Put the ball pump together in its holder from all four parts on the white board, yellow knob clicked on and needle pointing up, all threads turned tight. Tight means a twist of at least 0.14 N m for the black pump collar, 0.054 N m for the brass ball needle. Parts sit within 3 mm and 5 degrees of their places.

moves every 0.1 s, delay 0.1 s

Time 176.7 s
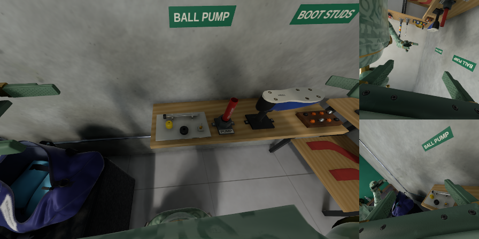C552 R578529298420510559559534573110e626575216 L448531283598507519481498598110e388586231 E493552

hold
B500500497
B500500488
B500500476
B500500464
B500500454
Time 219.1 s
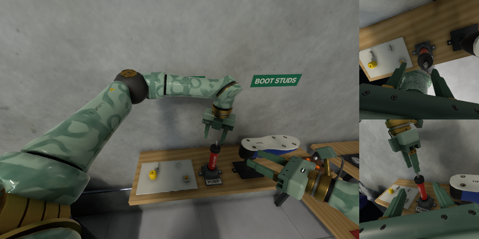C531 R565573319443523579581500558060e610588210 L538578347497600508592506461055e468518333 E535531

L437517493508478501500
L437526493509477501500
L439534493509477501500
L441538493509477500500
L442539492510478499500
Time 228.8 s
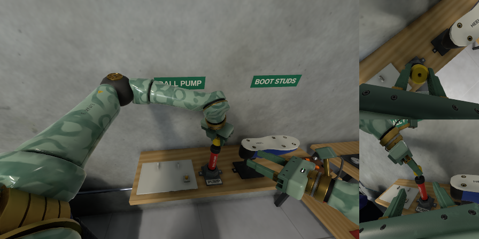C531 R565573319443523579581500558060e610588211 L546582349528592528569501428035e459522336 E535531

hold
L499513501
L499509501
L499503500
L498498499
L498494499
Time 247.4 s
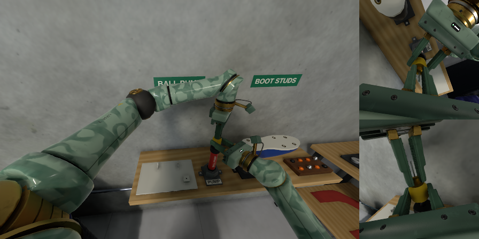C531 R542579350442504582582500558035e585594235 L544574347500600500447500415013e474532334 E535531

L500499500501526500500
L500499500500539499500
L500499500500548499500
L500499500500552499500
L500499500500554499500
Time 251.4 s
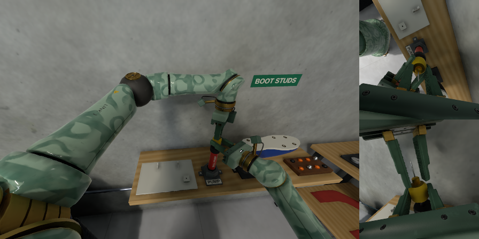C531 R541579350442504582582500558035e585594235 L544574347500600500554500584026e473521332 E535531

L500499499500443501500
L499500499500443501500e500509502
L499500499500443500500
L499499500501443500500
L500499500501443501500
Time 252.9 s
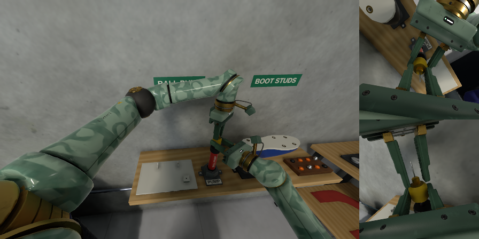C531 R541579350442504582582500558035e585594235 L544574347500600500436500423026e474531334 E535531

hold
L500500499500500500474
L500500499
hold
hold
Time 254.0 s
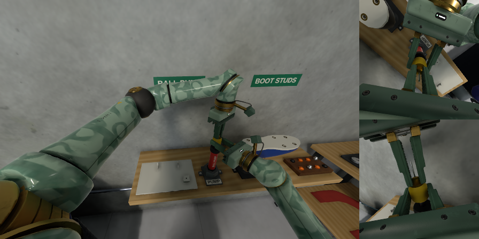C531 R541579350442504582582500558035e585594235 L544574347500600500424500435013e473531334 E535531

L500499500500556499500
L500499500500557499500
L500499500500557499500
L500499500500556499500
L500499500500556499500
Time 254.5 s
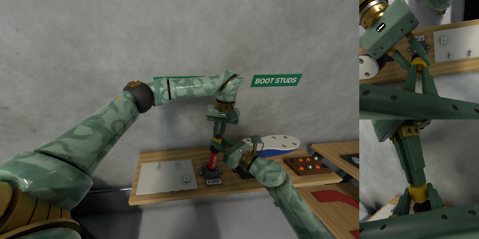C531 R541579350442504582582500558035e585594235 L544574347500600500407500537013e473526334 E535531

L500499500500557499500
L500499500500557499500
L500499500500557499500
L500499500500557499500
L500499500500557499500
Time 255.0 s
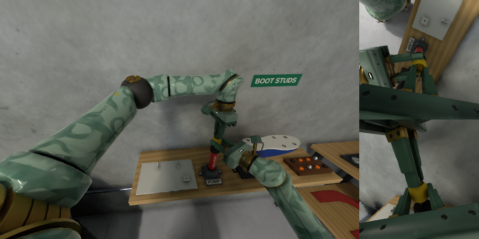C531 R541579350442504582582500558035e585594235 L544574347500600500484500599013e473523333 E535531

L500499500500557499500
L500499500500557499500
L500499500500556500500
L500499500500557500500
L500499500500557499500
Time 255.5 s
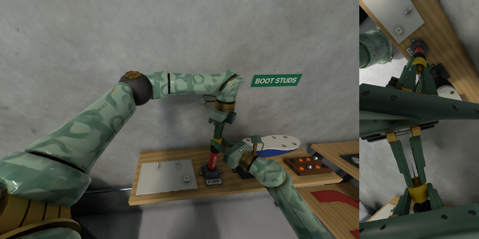C531 R542579350442504582582500558035e585594235 L544574347500600500577500564013e473520332 E535531

L500499500500557499500
L500499500500557500500
L500499500500555500500e502501500
L500499500500546500500
L500499500500535500513
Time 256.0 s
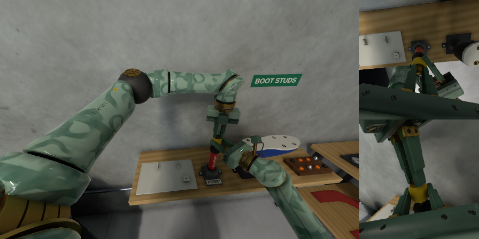C531 R542579350442504582582500558035e585594235 L544575347500600500595500469013e473518332 E535531

L500499500500520500500
hold
hold
L500500499500497500500
L500500499500487500500
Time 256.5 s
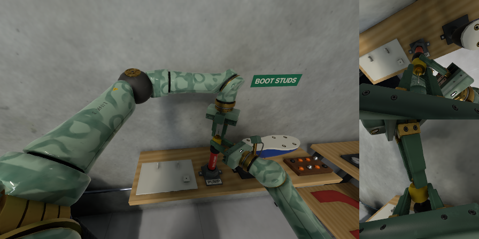C531 R541579350442504581582500558035e585594235 L544574347500600500585500447026e473518332 E535531

L500499499500474500500
L499499500500460500500
L499500500500449501500
L500500500500444501500
L500499499500443500500
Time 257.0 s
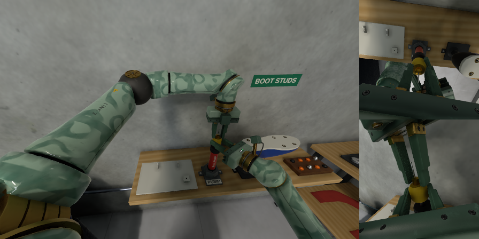C531 R541579350442504582582500558035e585594235 L544575347500600500600500509026e473519332 E535531

L500499499501443500500
L499499500501443501500
L500500499500443501500
L500500500500443500500
L500499500500443500500
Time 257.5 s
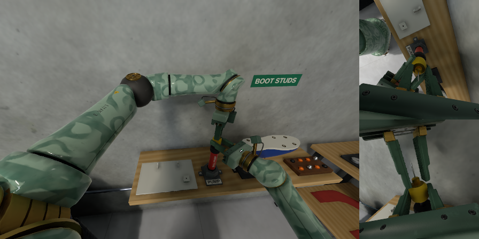C531 R541579350442504581582500558035e585594235 L544574347499600500552500585026e473521332 E535531

L499499500500443500500
L499500499501443501500
L499500499501444501500
L500499499500444500500
L500500500500443500500
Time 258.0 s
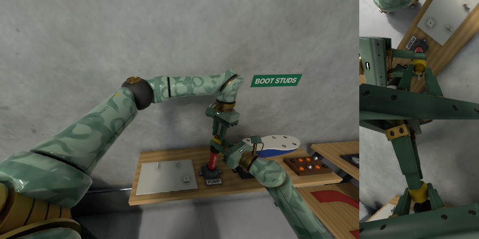C531 R541579350442504581582500558035e585594235 L544574347500600500444500583026e473523333 E535531

L500500500500443501500
L500500499500443501500e502511502
L500499499500443501500
L499500500500443501500
L500499500501444501500
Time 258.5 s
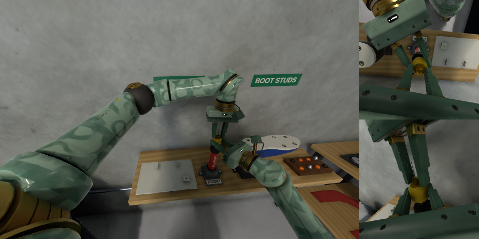C531 R541579349442504581582500558035e585594235 L544574347500600500400500493026e473528334 E535531

L499500499501445501500
L500500499500454500500
L500500499500465500500
L499499500500481500500
L500499499500493500500
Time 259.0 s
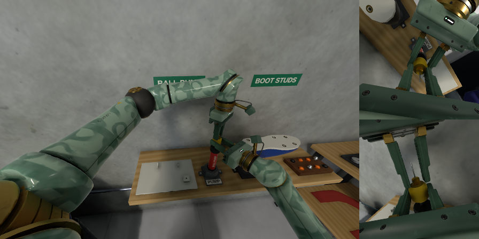C531 R541579349442504581582500558035e585594235 L544574347500600500436500423026e473531334 E535531

hold
L500500499500501500474
hold
hold
hold
hold
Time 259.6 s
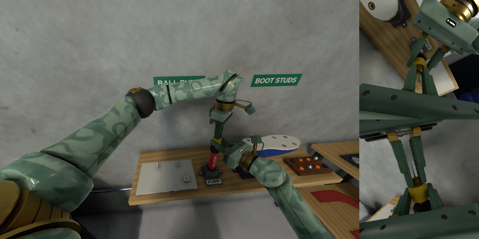C531 R541579349442504582582500558035e585594235 L544574347500600500438500422013e473531334 E535531

hold
L500499500501512500500
L500499500501526500500
L500499500500539500500
L500499500500549499500
L500499500500553499500
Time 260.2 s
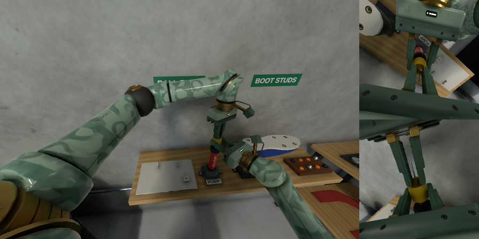C531 R541579349442504582582500558035e585594235 L544574347500600500416500446013e473529334 E535531

L500499500500554499500
L500499500500555499500
L500499500500555499500
L500499500500554499500
L500499500500554499500
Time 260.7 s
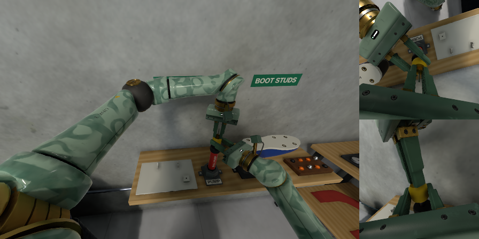C531 R541579350442504582582500558035e585594235 L544574347500600500413500550013e473525333 E535531

L500499500500554499500
L500499500500555499500
L500499500500555499500
L501499500500554499500
L501499500500554500500
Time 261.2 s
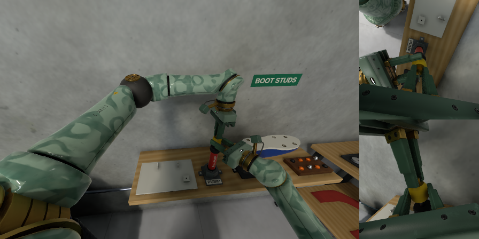C531 R541579350442504582582500558035e585594235 L544574347500600500495500600013e473522333 E535531

L500499500500555500500
L500499500500555499500
L500499500499554499500
L500499500500554499500
L500499500500553499500
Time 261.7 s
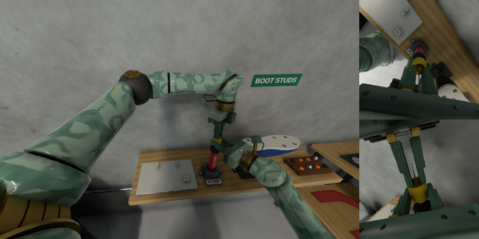C531 R542579350442504582582500558035e585594235 L544574347500600500581500559013e473519332 E535531

L500499500500546500500
L500499500500538500500
L501499499500535500500
L500499499500534500500
L500499499500534500500
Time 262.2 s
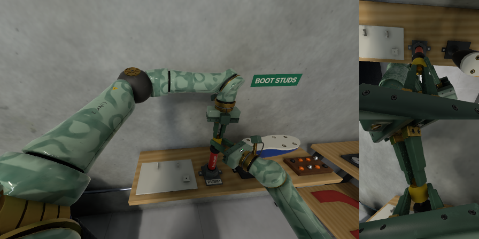C531 R542579349443503582582500557035e585594235 L544574347500600500599500487014e473517331 E535531

L500499499500532499500
L500499499500520500500
hold
L500499500500502500500
hold
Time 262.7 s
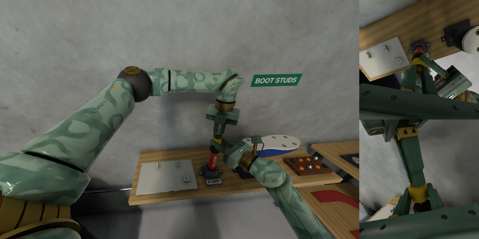C531 R541579349443503582582500557035e585594235 L544574347500600500588500453013e473517331 E535531

hold
R499500499500499500525 L500499499500500500527
hold
hold
hold
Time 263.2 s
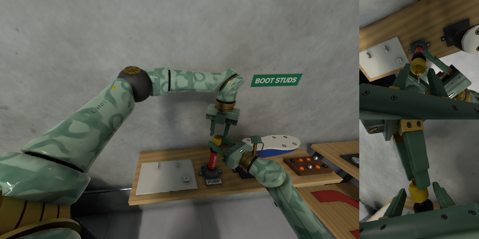C531 R541579349442504581581500558060e585594235 L544574347500600500588500453040e473516331 E535531

R500498499
R503498494 L500494500
R508497488 L500485500
R516495478 L500473499
R522494469e517507472 L498465497
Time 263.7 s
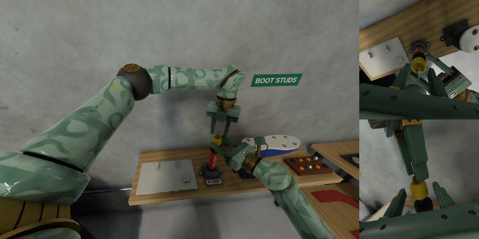C531 R544578346442504581581500558060e587594233 L544570347500600500588500453040e474515330 E535531

R525494464 L492465492e493484496
R524493465 L485470485
R518495474 L477478478
R511497483 L473484474
R505498492 L477490478
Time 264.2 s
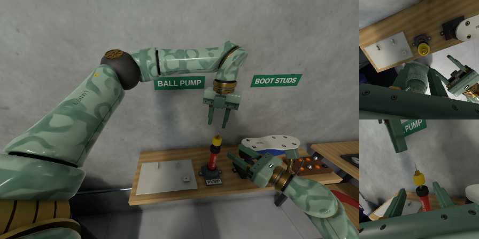C531 R555576330442504581582500558060e596597219 L537556340500600500588500453040e467507329 E535531

R501499497 L485494485
L493497493
hold
hold
hold
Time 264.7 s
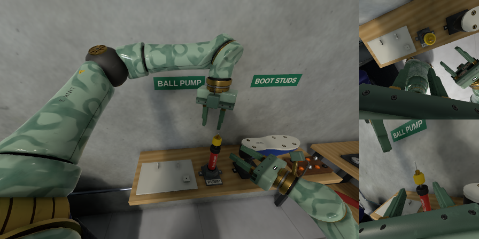C531 R556576329442504581581500558060e598597217 L532553335500600500588500453040e459505329 E535531

hold
hold
L499500499
hold
hold
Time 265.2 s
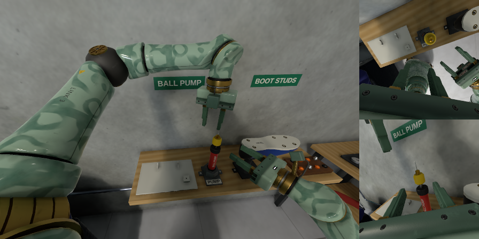C531 R556576329442504581581500558060e598597217 L531554335500600500588500453040e460505329 E535531

hold
hold
hold
hold
hold
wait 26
done
